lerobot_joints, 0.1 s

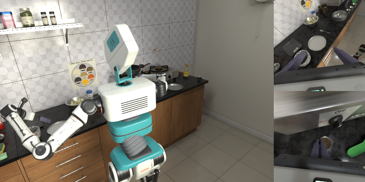R joints 82 40 -93 58 -105 61 37, 682 -381 41, 38 -10 -92, -26 -97 0, 6. L joints -35 56 75 102 105 -97 128, 333 528 231, 60 -42 -68, -63 -78 -8, 128. Torso joints 373. Base. Camera -905 376 849, 83 -39 -40, -45 -89 -6
{"right_j1.pos": 81.9, "right_j2.pos": 40.3, "right_j3.pos": -92.7, "right_j4.pos": 57.8, "right_j5.pos": -104.9, "right_j6.pos": 60.9, "right_j7.pos": 37.2, "right_grip.pos": 5, "left_j1.pos": -35.1, "left_j2.pos": 56.2, "left_j3.pos": 75.1, "left_j4.pos": 101.5, "left_j5.pos": 105.2, "left_j6.pos": -96.6, "left_j7.pos": 128.3, "left_grip.pos": 100, "t1.pos": 373.4, "forward.pos": 0.0, "left.pos": 0.0, "turn_left.pos": 0.0}

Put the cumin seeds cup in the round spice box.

{"right_j1.pos": 81.8, "right_j2.pos": 40.3, "right_j3.pos": -92.7, "right_j4.pos": 57.7, "right_j5.pos": -104.9, "right_j6.pos": 60.9, "right_j7.pos": 37.2, "right_grip.pos": 0, "left_j1.pos": -35.1, "left_j2.pos": 56.2, "left_j3.pos": 75.1, "left_j4.pos": 101.5, "left_j5.pos": 105.2, "left_j6.pos": -96.6, "left_j7.pos": 128.4, "left_grip.pos": 100, "t1.pos": 373.4, "forward.pos": 0.0, "left.pos": 0.0, "turn_left.pos": 0.0}
